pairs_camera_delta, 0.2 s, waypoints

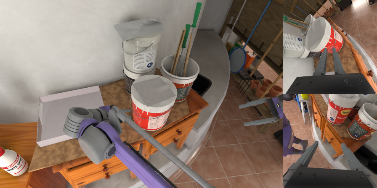R 467 95 756, -77 31 57, 11 -80 58, 80. L -56 84 683, 53 1 85, 13 99 -9, 17. Camera 1757, 6 -68 -73

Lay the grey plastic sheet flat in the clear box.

R: position x=+0 y=+0 z=+0 | L: position x=+0 y=-29 z=-1 rotation rx=+7.7 ry=-5.8 rz=-0.1
